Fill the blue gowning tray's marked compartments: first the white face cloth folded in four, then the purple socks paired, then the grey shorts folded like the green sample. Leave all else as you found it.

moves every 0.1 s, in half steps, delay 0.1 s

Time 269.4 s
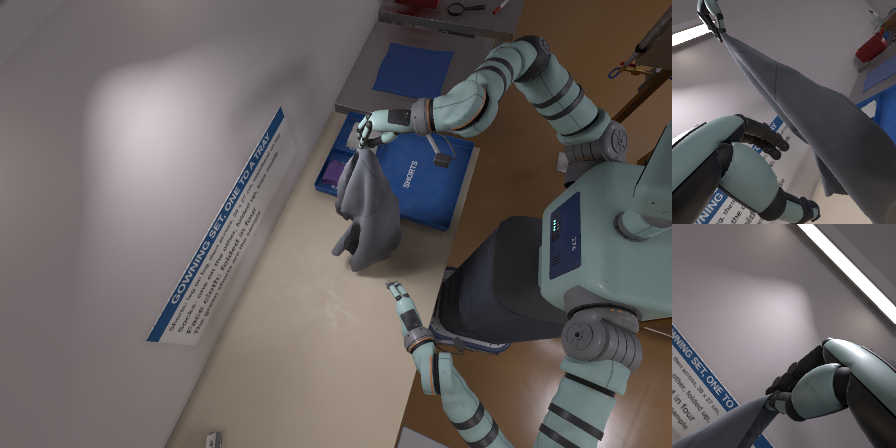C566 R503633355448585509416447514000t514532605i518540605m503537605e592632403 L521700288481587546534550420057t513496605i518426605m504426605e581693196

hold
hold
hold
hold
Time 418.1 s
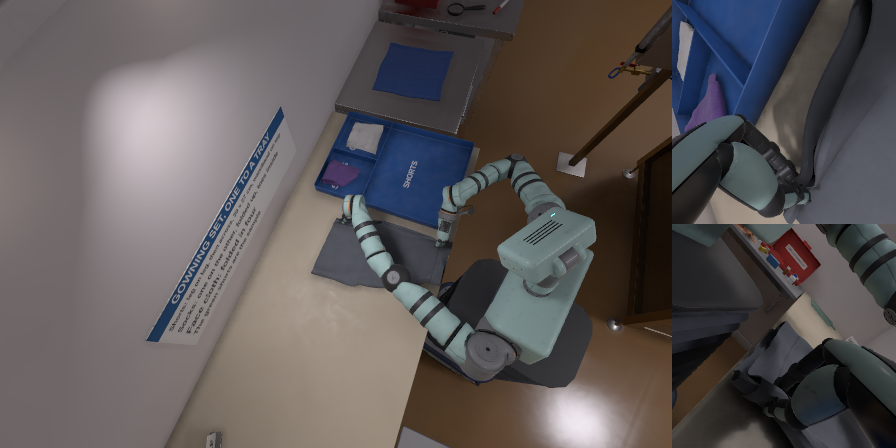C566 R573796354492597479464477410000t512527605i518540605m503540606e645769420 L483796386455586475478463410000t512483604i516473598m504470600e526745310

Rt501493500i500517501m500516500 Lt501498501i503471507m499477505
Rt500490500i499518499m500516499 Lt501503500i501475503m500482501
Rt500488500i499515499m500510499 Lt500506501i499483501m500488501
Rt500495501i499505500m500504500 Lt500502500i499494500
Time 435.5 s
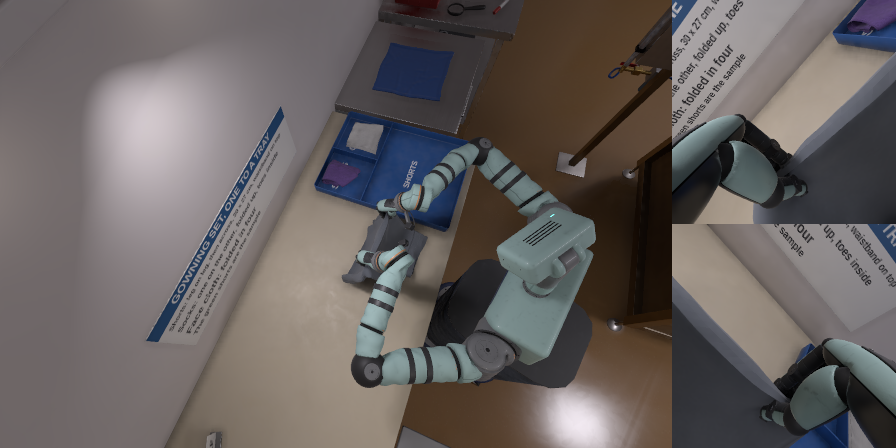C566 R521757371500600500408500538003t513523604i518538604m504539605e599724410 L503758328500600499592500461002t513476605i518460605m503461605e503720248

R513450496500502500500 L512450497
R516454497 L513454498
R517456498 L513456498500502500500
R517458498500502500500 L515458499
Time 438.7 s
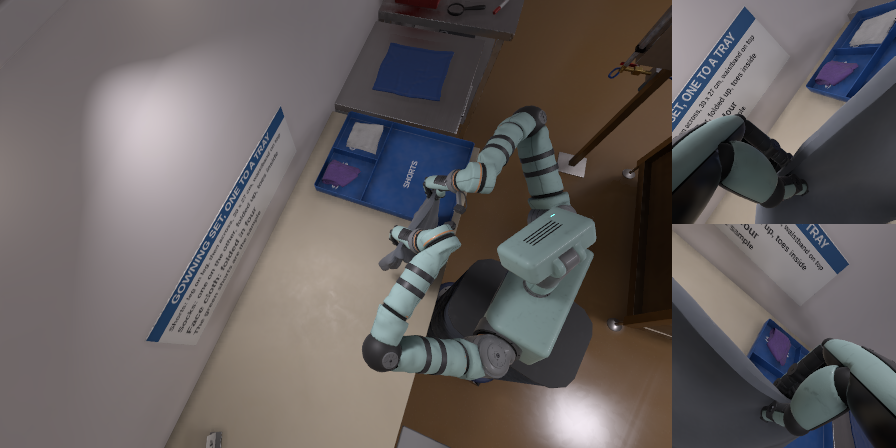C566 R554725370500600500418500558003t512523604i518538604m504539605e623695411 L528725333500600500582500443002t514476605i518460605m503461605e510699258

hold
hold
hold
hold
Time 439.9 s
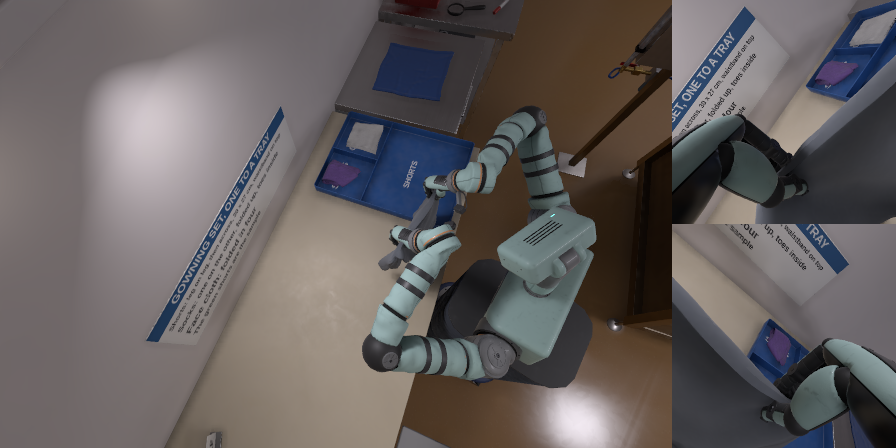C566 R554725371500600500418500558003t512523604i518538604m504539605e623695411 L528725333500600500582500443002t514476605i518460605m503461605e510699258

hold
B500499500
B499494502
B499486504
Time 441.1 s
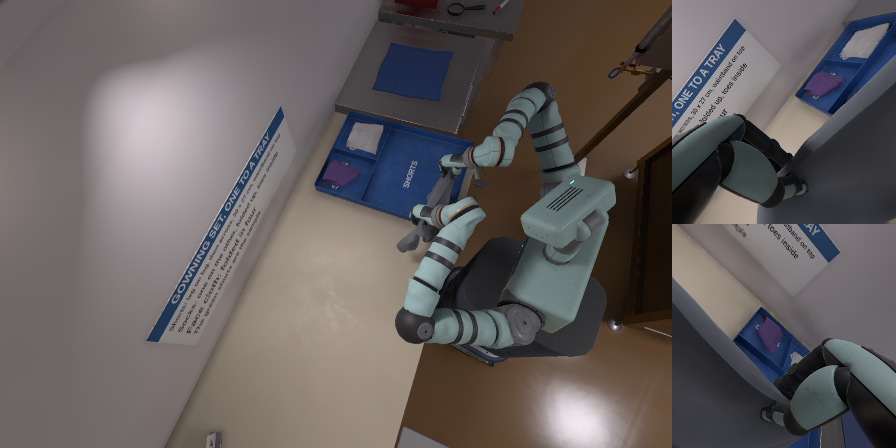C566 R571725392500600500414500552003t512523604i518538604m504539605e638695441 L547725353500600500586500449002t514476605i518460605m503461605e538699279

B494433520
B494432520
B494432520
Ri495474482 B494433520
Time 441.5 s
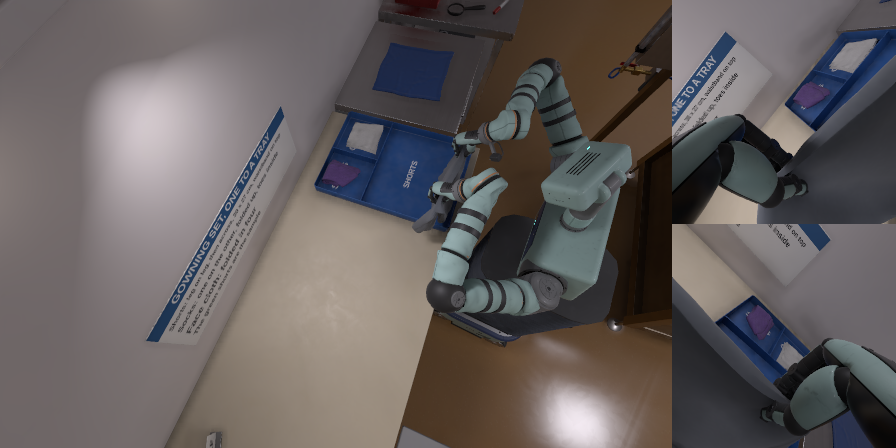C566 R584725412500600500411500546003t513523604i518538604m504539605e648695465 L563725372500600500589500454002t513476605i518460605m503461605e558700297

B495437519
B495441517
B495445516
B496450515
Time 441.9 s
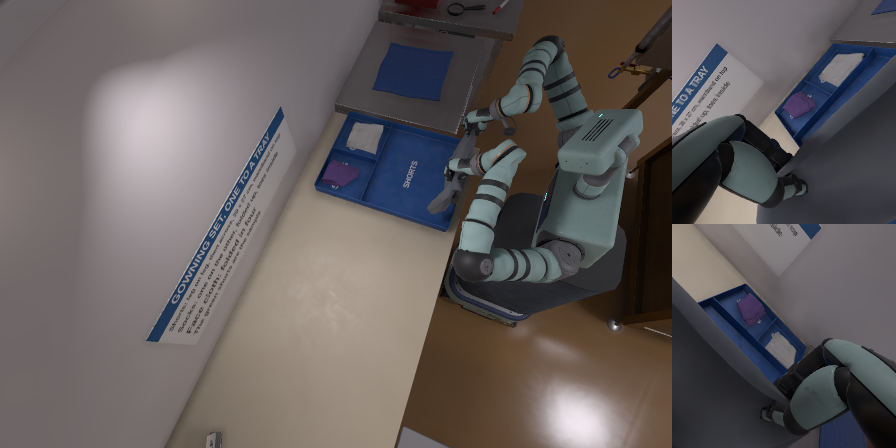C566 R595725431500600500409500541003t513523604i518538604m504539605e655695486 L576725390500600499591500459002t513476605i518460605m503461605e575700314

B496458512
B496465510
B497473508
B499482506
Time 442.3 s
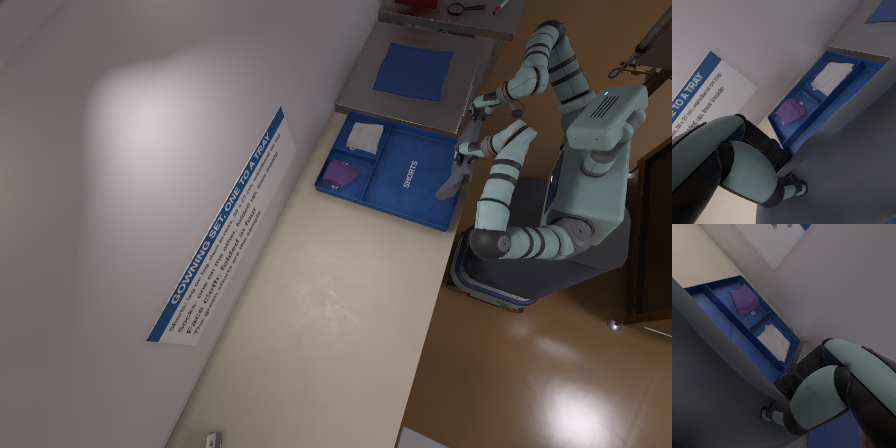C566 R601725444500600500407500538003t513523604i518538604m504539605e659695499 L584725402499600499593500463002t513476605i518460605m503461605e584700324

B500491503
hold
hold
hold
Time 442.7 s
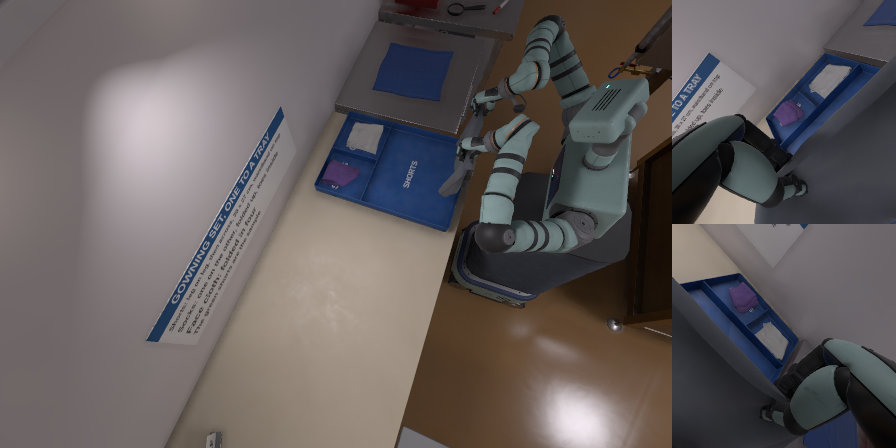C566 R602725446500600500407500537003t513523604i518538604m504539605e659695501 L585725404500600500593500463002t513476605i518460605m503461605e586700325

hold
R505496502
hold
hold
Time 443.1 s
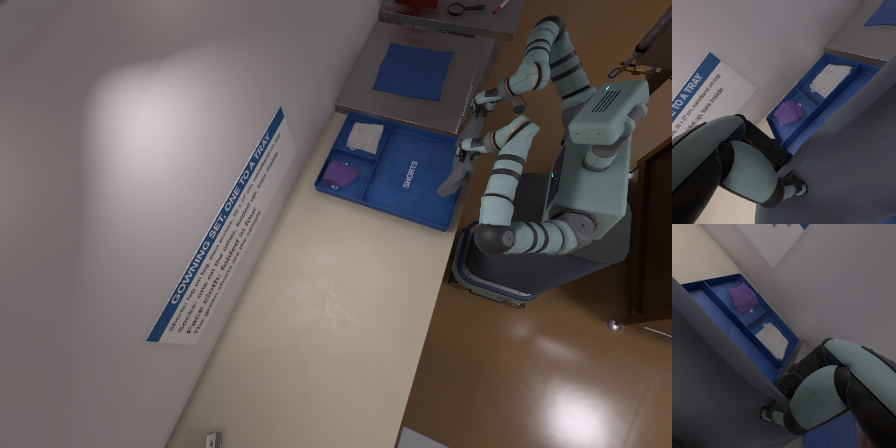C566 R602725446500600500407500537003t513523604i518538604m504539605e660695501 L585725404500600500593500463002t513476605i518460605m503461605e586699326

hold
hold
hold
hold
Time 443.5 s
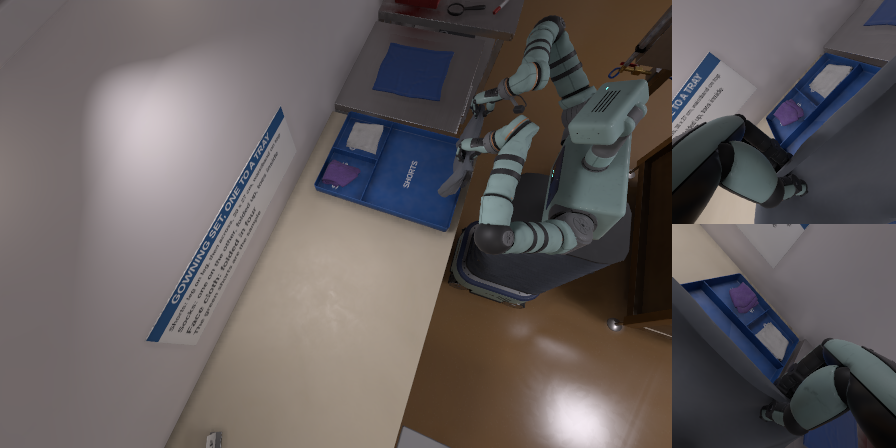C566 R602725445500600500407500537003t513523604i518538604m504539605e660695501 L585725403500600500593500463002t513476605i518460605m503461605e586699326

hold
hold
hold
hold
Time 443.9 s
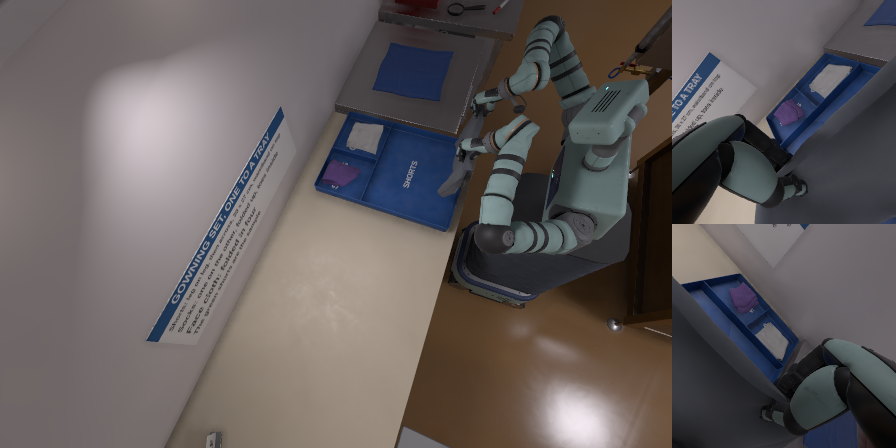C566 R602725446500600500407500537003t513523604i518538604m504539605e660695501 L585725403500600500593500463002t513476605i518460605m503461605e586699326

hold
hold
hold
hold
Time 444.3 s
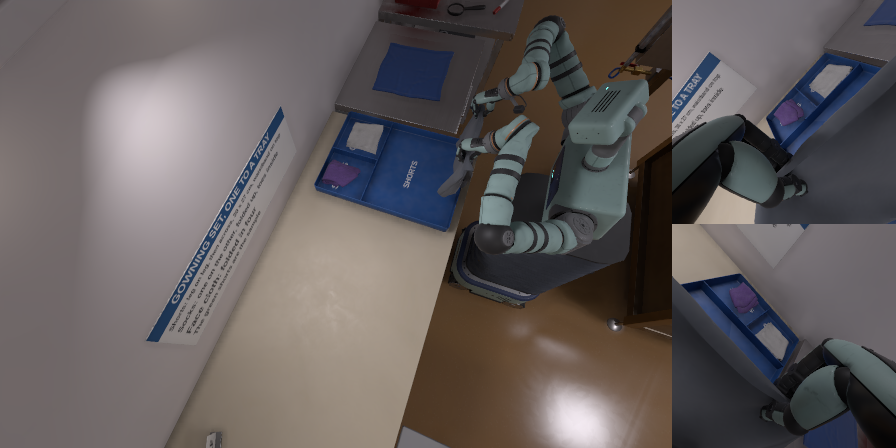C566 R602725446500600500407500537003t513523604i518538604m504539605e660695501 L585725403500600500593500463002t513476605i518460605m503461605e586699326

hold
hold
hold
hold
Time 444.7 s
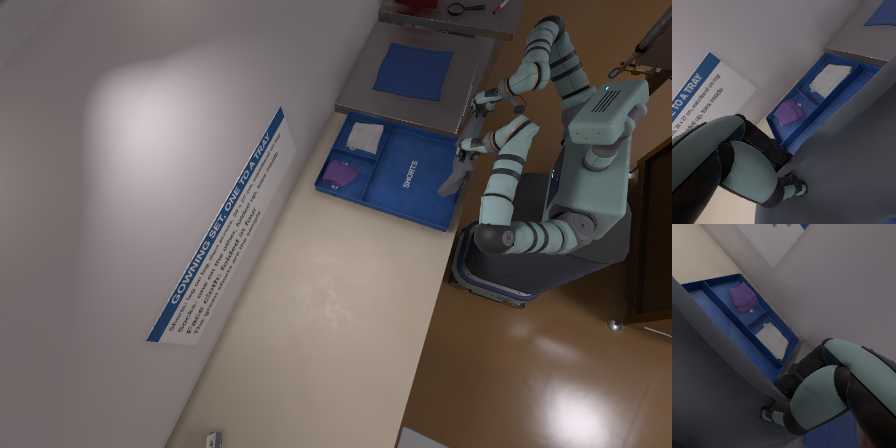C566 R602725446500600500407500537003t513523604i518538604m504539605e660695501 L585725403500600500593500463002t513476605i518460605m503461605e586699326

Li495528481
hold
hold
hold
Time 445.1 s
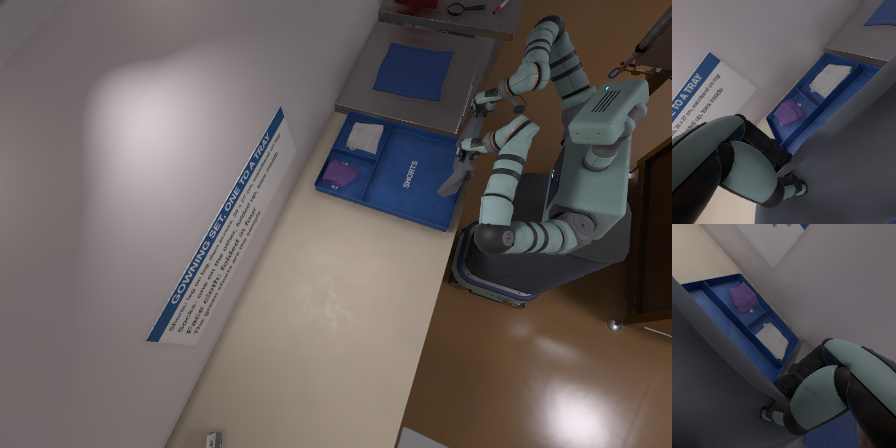C566 R602725446500600500407500537003t513523604i518538604m504539605e660695501 L585725403500600500593500463002t513475605i518460605m503461605e586699326

hold
hold
hold
hold
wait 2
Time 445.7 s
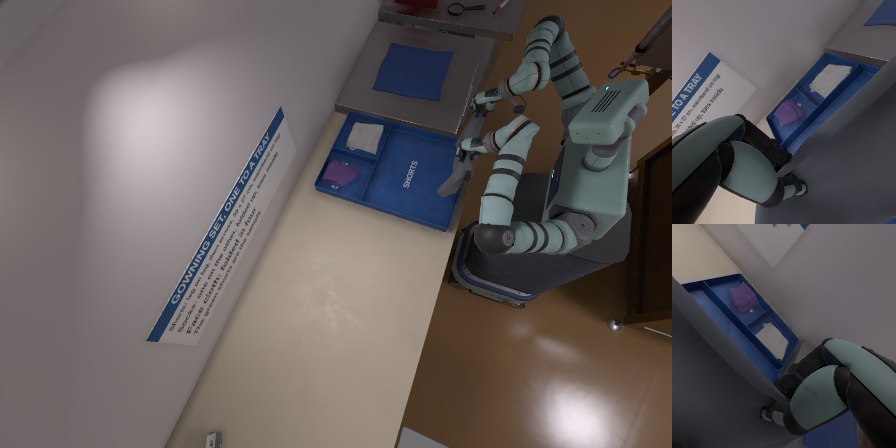C566 R602725446500600500407500537003t513523604i518538604m504539605e660695501 L585725403500600500593500463002t513475605i518460605m503461605e586699326

hold
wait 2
R512498497499500498500 L511498495499500498500
R522498491498500496500 L521498492498500496500
R530498488497500495500 L530498488497500493500
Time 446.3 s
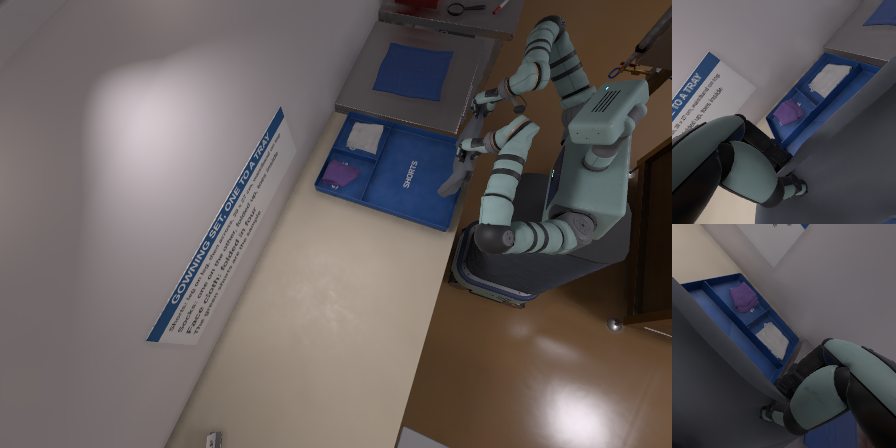C566 R603725445501600500407501537003t513523604i518538604m504539605e660694501 L586726403501600499593499463002t513475605i518460605m503461605e586699325

R536500487497500490500 L535500485497500490500
R538504486497500488500 L537504484497500490500
R537508484495500489500 L537508484497500488500
R535510485495500489500 L535508485497500488500
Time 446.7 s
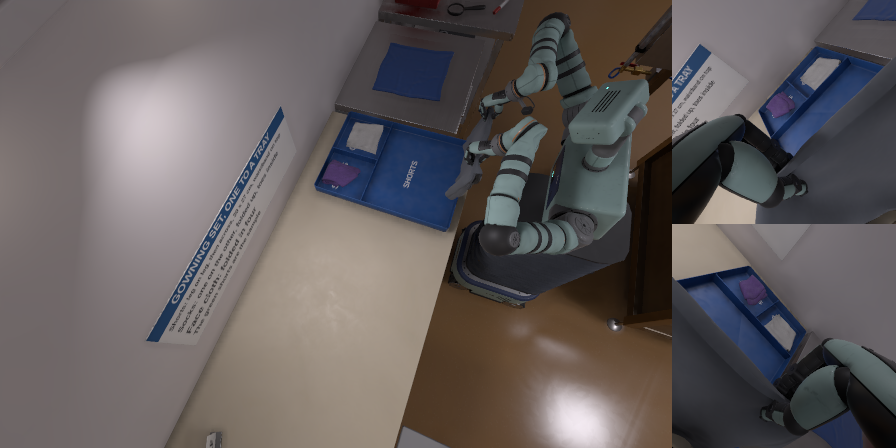C566 R611727442508600497408508537003t513523604i518538604m504539605e663692501 L594727400507600497593492463002t513475605i518460605m503461605e588696323

R534512488497500488500 L533512486495500489500
R532518489497500488500t506544475 L531518487494500487500
R530526488494500487500 L530524488496500487500e492514502
R526532490494500487500 L526532490496500487500
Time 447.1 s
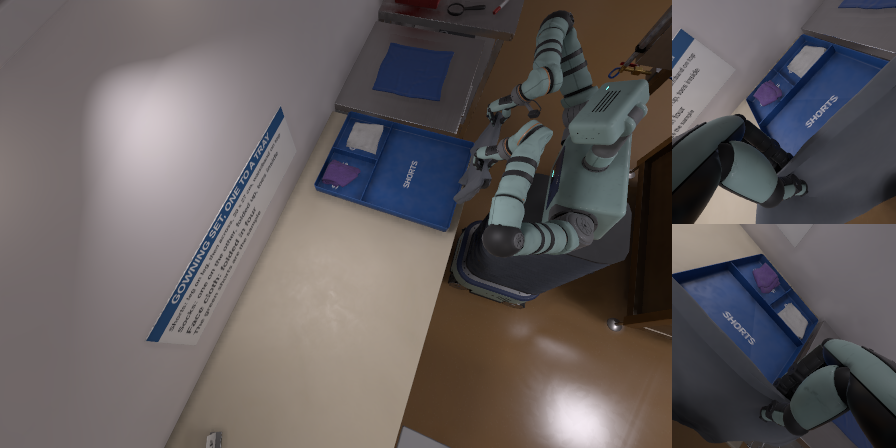C566 R618731439516599494409517537003t513523604i518538604m504539605e664692501 L601731397516599494592483464002t513476605i518460605m503461605e588696322

R522536491497500488500 L522538491494500487500
R517538494497500488500 L517540494495500489500
R509540496496500491500e482528509 L509540496496500491500
R504544498497500493500e478534510 L504542498497500493500
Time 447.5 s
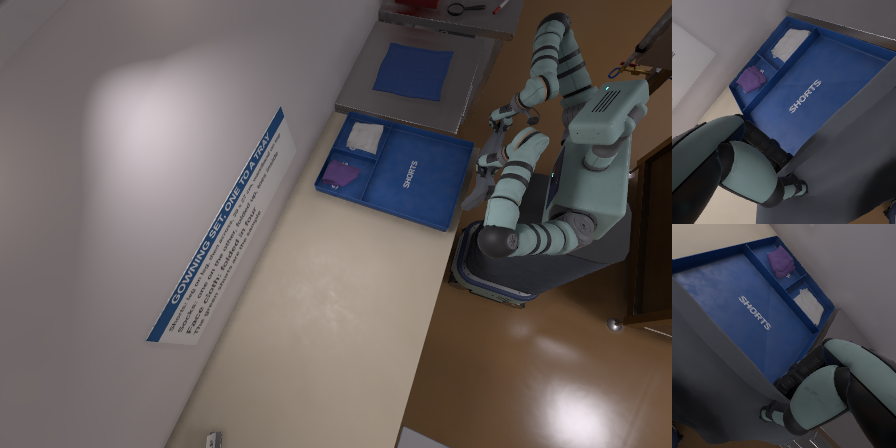C566 R622740437524597490411526536003t513523604i518538604m504539605e661696502 L605740395524597490590474464002t513476605i518460605m503461605e586700323

R500546500497498495500 L500544500499500494500
R498540501498498496500 L498542501
R496534502498500496500 L496536502498500496500
R489524505500500500500 L490524503499500498500
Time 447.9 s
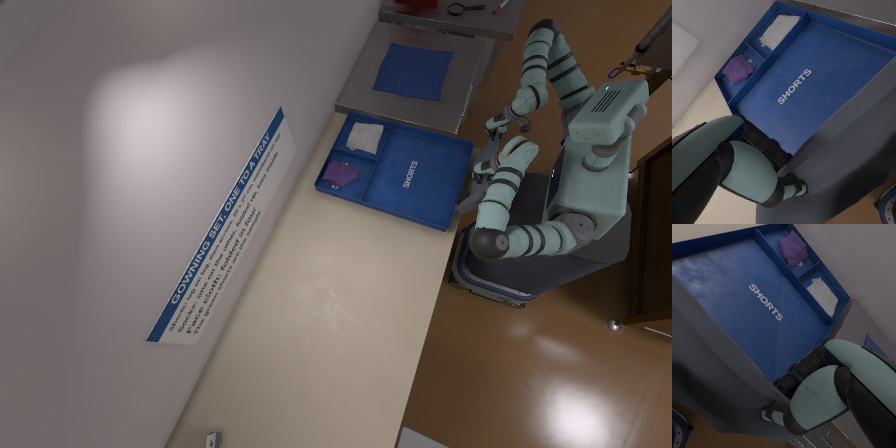C566 R622750438528595489411530535003t513523604i518538604m504538605e658701504 L605750395528595489589470465002t513476605i518460605m503461605e583706324

R481514507502500504500 L481512507502500504500
R470508512502500504500 L468506511
R460504517502500504500 L459506516502500504500e487530504
R455504517503500505500 L455506517503500505500e488534508
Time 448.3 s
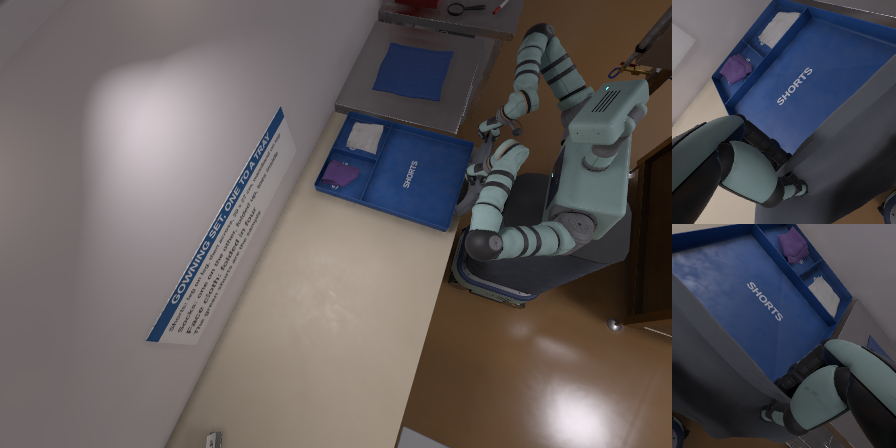C566 R616754440527596490411529536003t513523604i518538604m504538605e656705505 L599754398527596489589471464002t513476605i518460605m503461605e581711324

R457506517503500505500 L457506517501500506500
R461508517500500504500 L460508515500500504500
R465506515500500504500 L465508515502500504500
R467510514502500504500 L467510514503500505500
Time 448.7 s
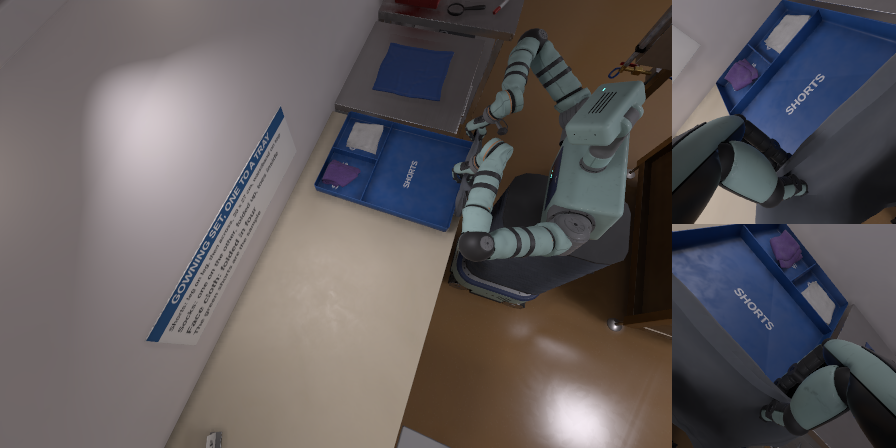C566 R606756444524597490410526536003t513523604i518538604m504538605e653710505 L589756402524597490590474464002t513476605i518460605m503461605e579716326

R464510513503500505500 L464510513
R464512513 L464512513502500504500
R465512515502500504500 L464514513502500504500
R465512515502500504500 L465512515502500504500e493536512
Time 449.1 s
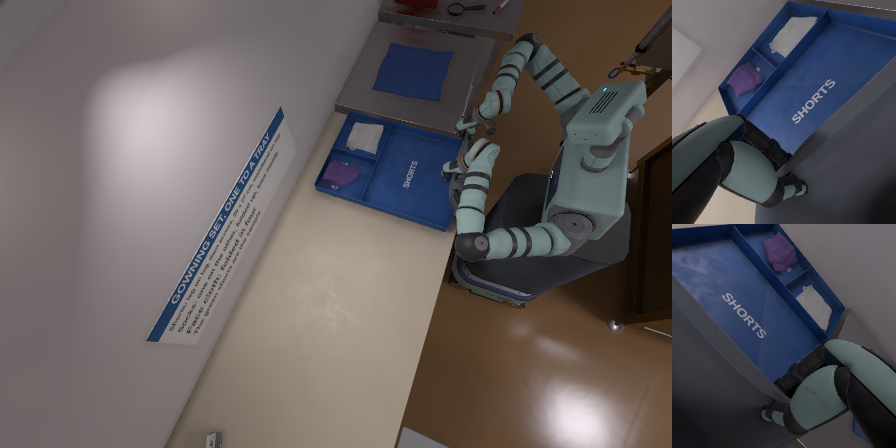C566 R597759447522597491410523537003t513523604i518538604m504538605e651714505 L581760405521597491590477464002t513476605i518460605m503461605e577721328

R465512515500500504500e487532500 L465512515502500504500
R465514515 L466514512
R465516515501500502500 L466516512
R464512513 L464512513
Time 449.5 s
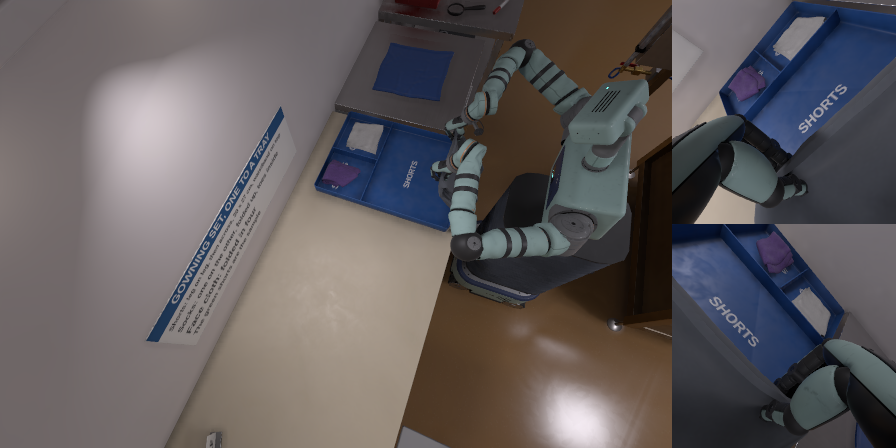C566 R589763451520598492410522537003t513523604i518538604m504538605e648720505 L572763408520598492591478464002t513476605i518460605m503461605e576728330

R466514512 L465514515
R467516514 L467514514
R467516514 L467514514
R467516514 L466516512
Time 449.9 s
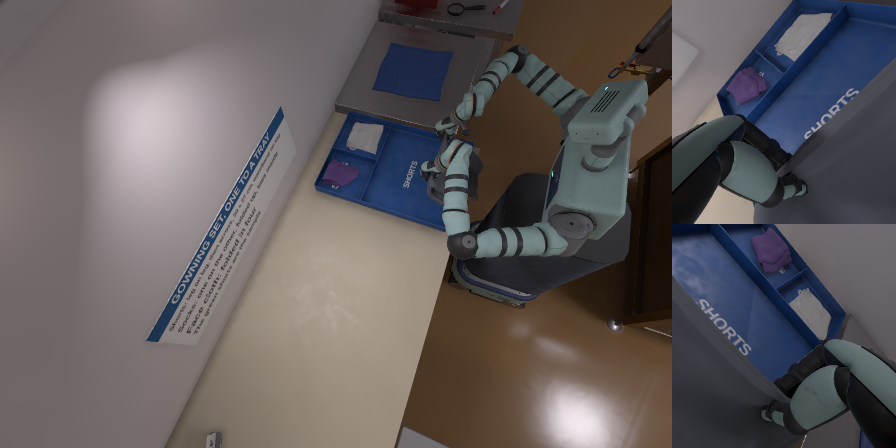C566 R581767454520598492410522537003t513523604i518538604m504538605e645724503 L564767412520598492591478464002t513476605i518460605m503461605e575732333

R466516512 L466516512
R466516512 L467516514
R467516514 L467518514
R467516514 L466516512
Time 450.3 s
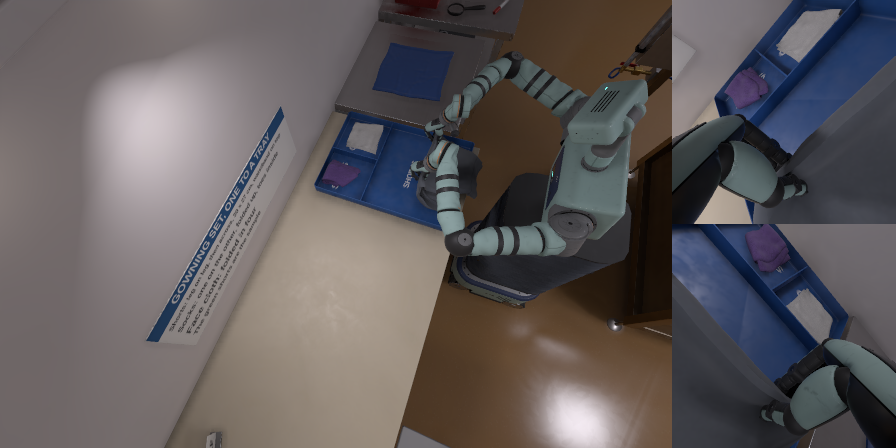C566 R573772457520598492410522537003t513523604i518538604m504538605e642729501 L556772415520598492591478464002t513476605i518460605m503461605e575737337

R465516515 L466516512
R464516513 L464516513
R465516515 L465516515
R465516515 L465516515
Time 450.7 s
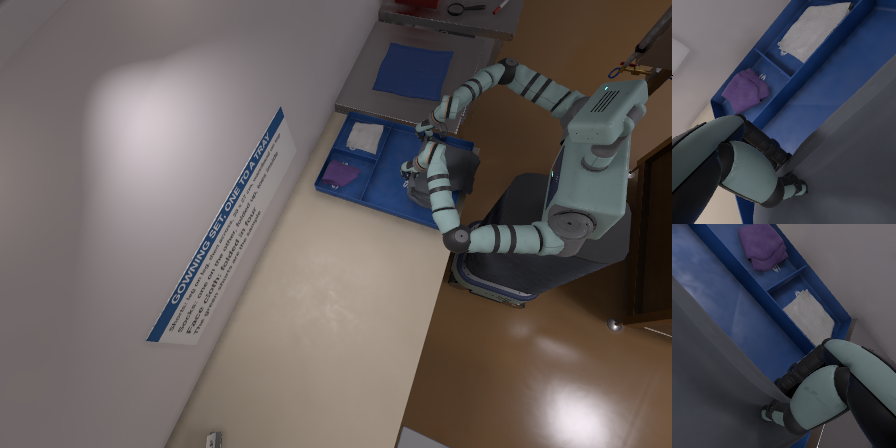C566 R564776461520598492410522537003t513523604i518538604m504538605e638733498 L547776418520598491591478464002t513476605i518460605m503461605e575741342

R467518514 L467516514
R469518513 L469518513
R469518510 L468520511
R471520510 L469520510
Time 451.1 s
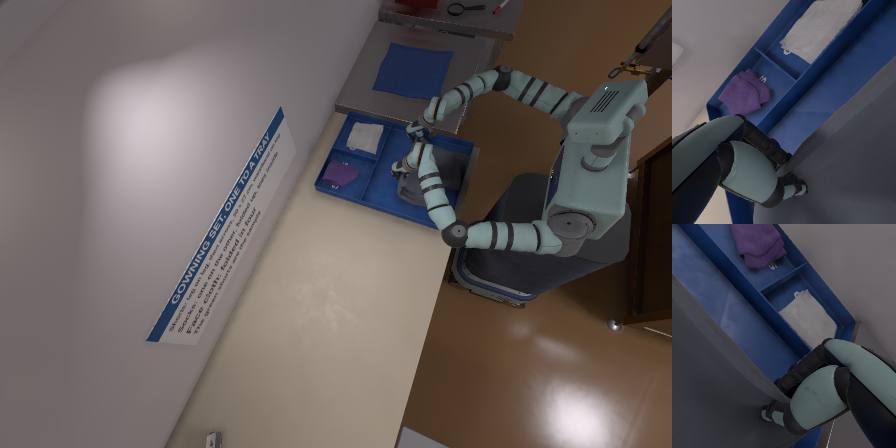C566 R556781464520598492410522537003t513523604i518538604m504538605e635737494 L539781422520598492591478464002t513476605i518460605m503461605e576744347

R474524510 L474524510
R478528510 L479528508
R481532507 L483532506
R483530506 L483530506
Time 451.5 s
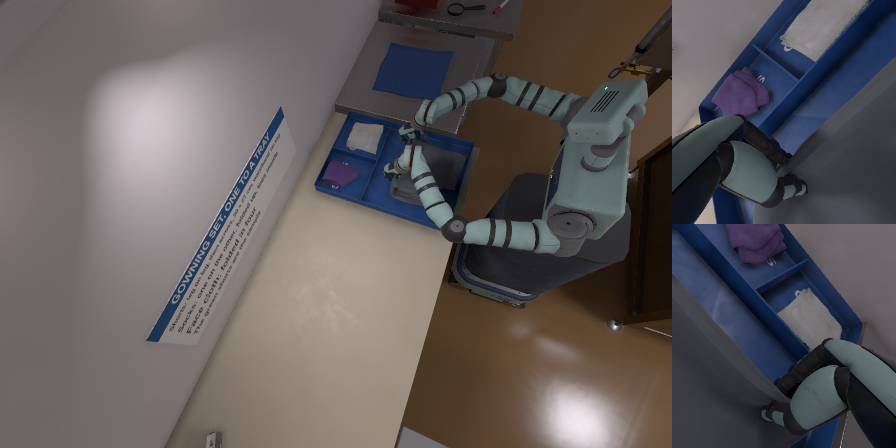C566 R550788466520598492410522537003t513523604i518538604m504538605e632741490 L533788424520598492591478464002t513476605i518460605m503461605e577747352

R485526505 L486524507
R486516507 L487516506
R489508505 L488510503501500502500
R495502503 L494502501
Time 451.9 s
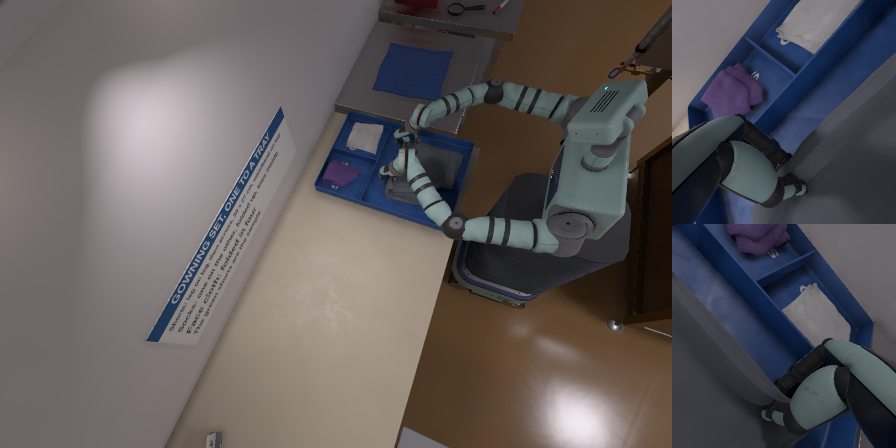C566 R546793468520598492410522537003t513523604i518538604m504539605e630744487 L529793426520598492591479464002t513476605i518460605m503461605e578749355

R500500500 L500498500
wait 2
Rt506544476i495475482 Lt506455474i495527481m502515490
Rt504535484i497484490m501493494 Lt504464483i497518489m501507494
Rt501514496i500507501m500509499 Lt501486496i499497499m500491500
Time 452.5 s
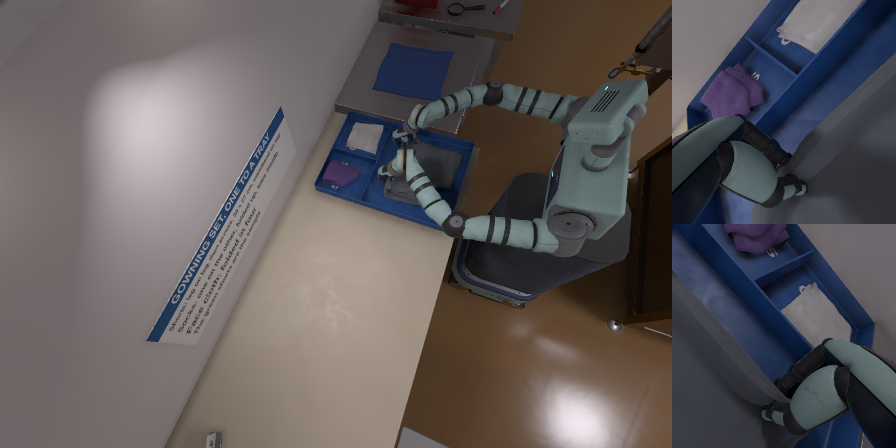C566 R545794468520598492409521537003t513523604i518538604m504539605e630744486 L529794426519598492591479463002t513476605i518460605m503461605e578749356

Rt500497500i500519501m500522502 Lt500504499i500482501m500482500
Rt500494500i500519500m500516500 Lt500507500i500482500m501484500
Rt499491501i499517499m502515499 Lt500510500i500484499m502486499
Ri499509499m501505499 Li500493499m501494500
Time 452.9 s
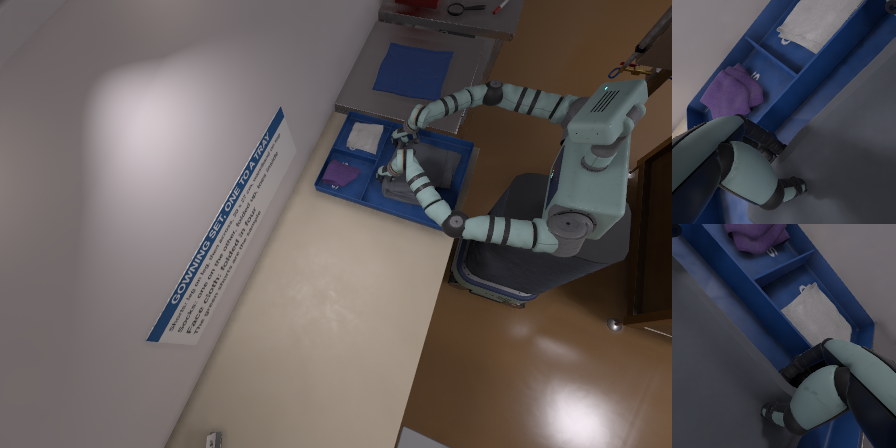C566 R545794468520598492409521537023t513522604i518557605m503557606e630744486 L528794426519598492591479464022t513478604i518443605m503444605e578749355

Rt500498500i500502500m501501500 Lt500502500i500499500m500498500
Ri500498500
Rt500501500i500497501 Lt500497500i500499500
Rt500506499i500499500 Lt500490498i500503499m500502499
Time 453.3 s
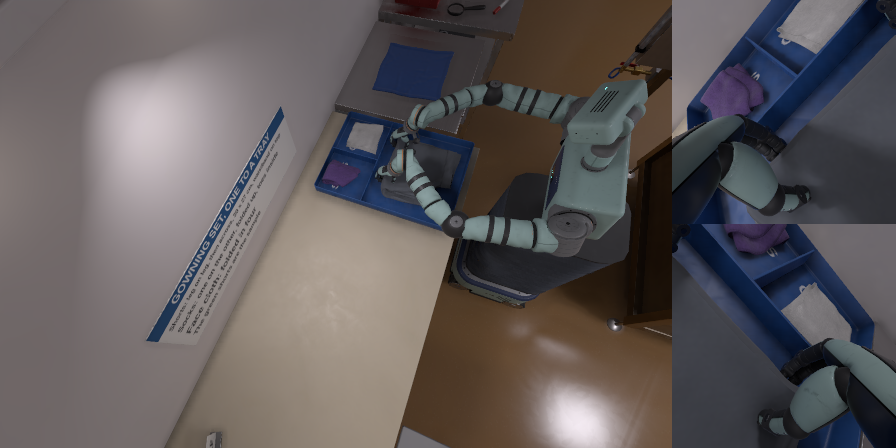C566 R545794468520598492409521537030t513518604i518561605m504560605e630744487 L528794426519598492591479463029t513482604i518439605m503440605e578749355

Rt501513498i500496499m500497499 Lt501485497i499507499m500504499
Rt501517496i500492498m500495498 Lt501486497i499508499m500504499
Rt501511498i500494499m500496499 Lt501492498m500504499
Rt500503499i500498500 Lt500499500i500501500m500502500
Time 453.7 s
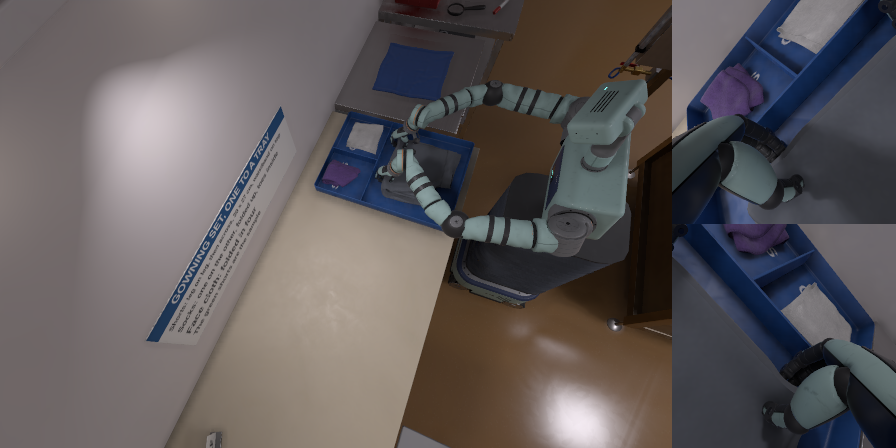C566 R545794468520598492409521537013t513530602i518556604m504557604e630744486 L528794426519598492591479463011t514468602i517445604m503443604e578749355

Rt500499501i500501501 Lt500502501
R498490501501500502500t500497501 L498490501501500502500t500503501i500499500
R493480503502500504500t500495501m500500501 L492480502502500504500t499505502i500499501m500500501
R491466504503500505500t499489501i500505500m500505501 L490468503503500505500t499512502i501494501m500495501
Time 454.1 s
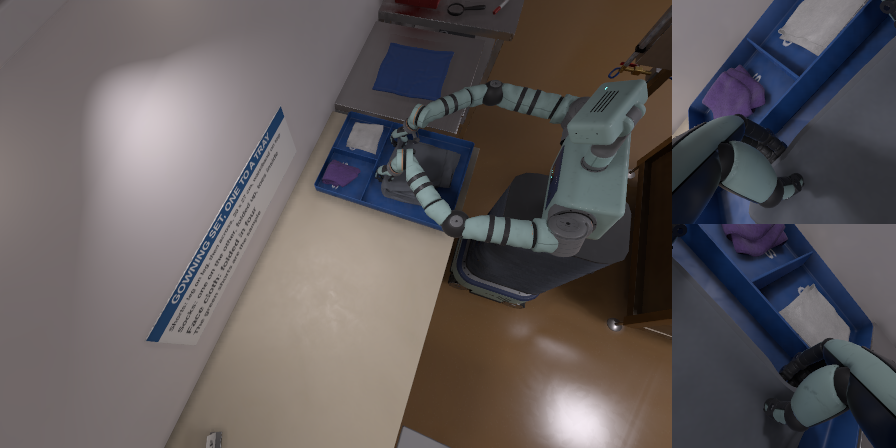C566 R544792469518598493409520537016t513528603i518556605m504556605e630743486 L527792427518598493591480463014t513471603i517444605m503444605e578748356

R491454504503500507500t499492501i500503500m500503500 L491456504503500505500t499509502i501497501m500497501
R493446503503500507500t500491501i500505500m500505500 L495446503503500505500t500509500i500495500m500494500
R496440502502498508500t500496500i500502500m500502500 L496440502503500507500t500504500i500498500m500497500
R504440498t500494500i500505500m500505500 L503440496503502505500t500505500i500496500m500496500
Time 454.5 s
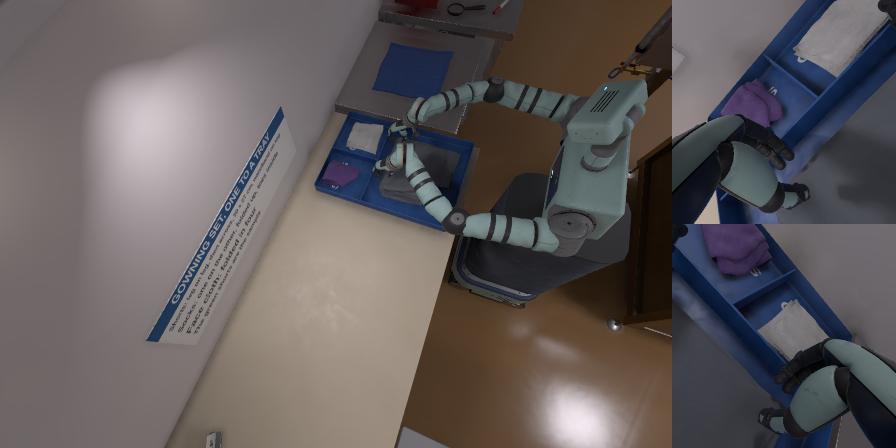C566 R542781470513599495408514537031t513518604i518561605m504561605e630738487 L525781428514599495592485463030t513482604i518439605m503439605e578743356

R512444497501494502500t500498500i500502500m500503500 L510444493501506502500t500503500
R522446494501492502500t500495500i500505500m500505500 L518446487501508502500t500505500i500495500m500495500
R531450491501492502500t500498500i500502500m500503500 L528450484501508502500t500503500i500497500m500497500
R540450492501492502500t500494500i500505500m500505500 L535452476501508502500t500505500i500496500m500496500
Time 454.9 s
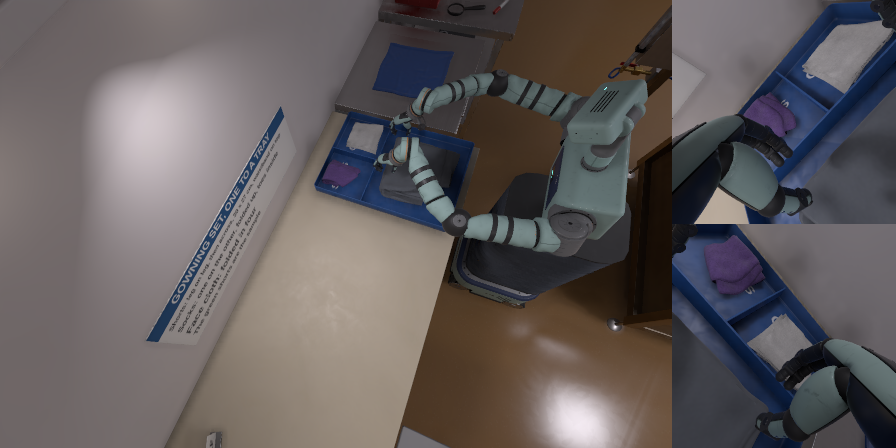C566 R546770469511599496406512532040t512514604i518566605m504566605e632733491 L528770425511599495590488458039t512486604i518435605m503434605e576739351

R548452490500490500500t500497500i500502500m500503500 L542454473500508500500t500503500m500497500
R556456486500490500500t500495500i500505500m500504500 L547454468500510500500t500505500i500496500m500496500
R559458485500492500500i500502500 L550456467500510500500m500496500
R562458486500492500500t500495500i500505500m500504500 L554460465500508500500t500505500i500496500m500496500
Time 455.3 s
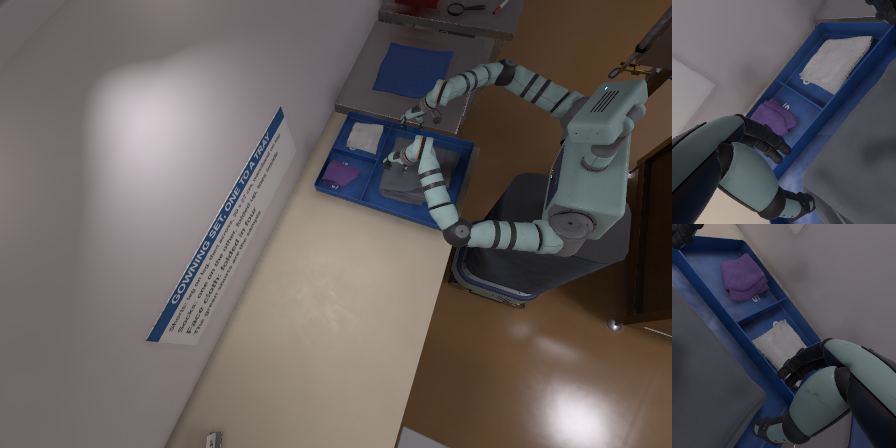C566 R557761466510599497404511526049t512509604i518570605m504570605e639729498 L538761419510599495587489452047t512491605i518431605m503430605e575736341

R564460485500492500500t500496500i500503500m500504500 L556460464500508500500t501505500m500496500
R562462486499492498500t501495500i500505500m500504500 L554462465499508498500t501505500i500495500m500496500
R560464486499492498500t501495500i500504500m500504500 L553464463499508498500t500505500i500495500m500496500
R559466485499490498500t500496500i500505500m500504500 L550466467499510498500t500504500i500495500m500495500
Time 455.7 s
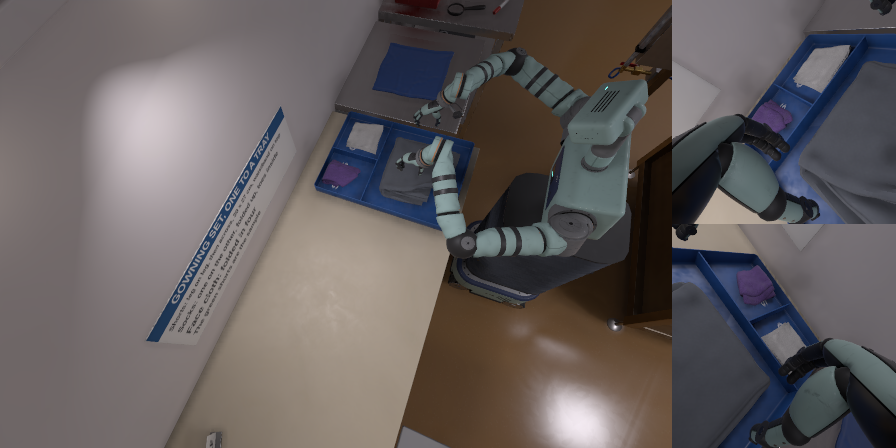C566 R570753463509600498402510519059t513504604i518575605m504575605e647723504 L549753411508600495584490447058t513496605i518425605m503425605e576731330

R557468485499490498500t500496500i500504500 L549466467499510498500t500505500i500496500m500497500
R555470489499490498500t500496500i500504500m500504500 L547468468499510498500t500505500i500495500m500495500
R555470489499490498500t500496500i500503500m500502500 L547470468499510498500m500499500
R556470486499492498500t500496500i500504500m500505500 L547470468499510498500t500505500i500495500m500494500
